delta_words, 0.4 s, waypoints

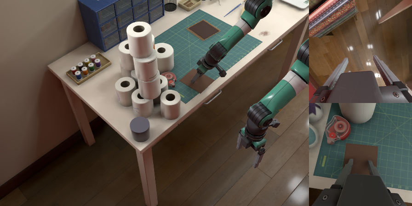R 145 1149 1115, -30 91 27, 67 0 74, 46. L 286 1057 619, 0 100 0, -50 0 87, 80. Base. Camera 1923, -4 77 64, 100 5 0

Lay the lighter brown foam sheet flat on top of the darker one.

R right 1 down 4 tipleft 1 B500500500
